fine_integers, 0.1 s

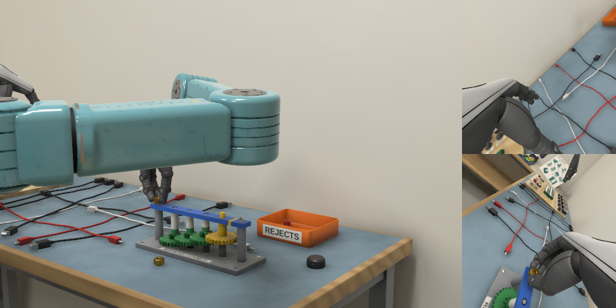R 534 -47 96, 1 -1 -100, 23 97 -1, 8, tips 15 36 123, 24 60 125, 6 59 124. L 459 292 206, 0 0 -100, -100 0 0, 96, tips 15 12 123, 21 -106 124, 4 -106 125. Base. Camera -269 -860 375, 77 61 -17, 62 -78 -1
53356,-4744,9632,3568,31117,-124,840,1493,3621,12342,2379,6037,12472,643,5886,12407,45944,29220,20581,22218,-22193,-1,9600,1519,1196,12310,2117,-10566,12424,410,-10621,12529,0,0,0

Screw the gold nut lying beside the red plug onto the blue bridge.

53238,-4546,9791,9699,29809,38,0,1753,5177,11755,2221,5250,12196,575,5254,12133,45964,29222,20584,22222,-22195,-4,9600,1519,1196,12310,2117,-10566,12424,410,-10620,12529,7,1,3
